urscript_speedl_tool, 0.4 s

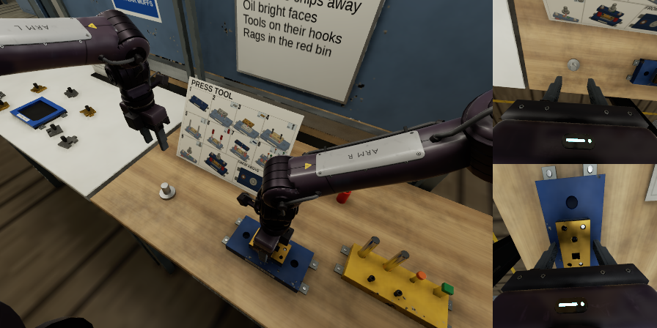R 64 609 249, 0 100 0, 52 0 85, 70. L -250 444 473, 0 100 0, 86 0 -51, 49. Base. Camera 667, 0 75 66, 100 0 0

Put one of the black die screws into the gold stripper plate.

speedl(in_tool([-0.097, 0.024, -0.083, 0.00, 0.00, 0.60]), a=5) # right
rq_move(186) # right
speedl(in_tool([-0.001, 0.000, 0.000, 0.00, 0.00, 0.00]), a=5) # left
rq_move(141) # left
set_base([0.000, 0.000, 0.000])
